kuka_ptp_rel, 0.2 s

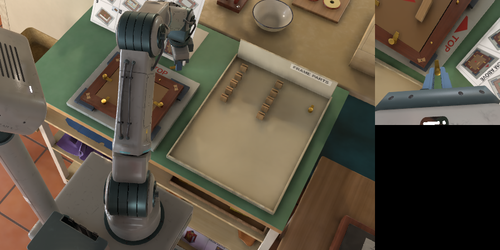R joints -26 40 -13 94 12 47 -122, 587 165 101, 0 1 -100, 77 64 1, 14. Torso joints 581. Base. Camera -280 -302 1319, 47 23 -85, 49 -87 4

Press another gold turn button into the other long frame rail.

PTP_REL {A1 -2.95, A2 -0.04, A3 4.05, A4 -0.73, A5 -4.07, A6 -0.02, A7 -7.39}
GRIP(0.0)
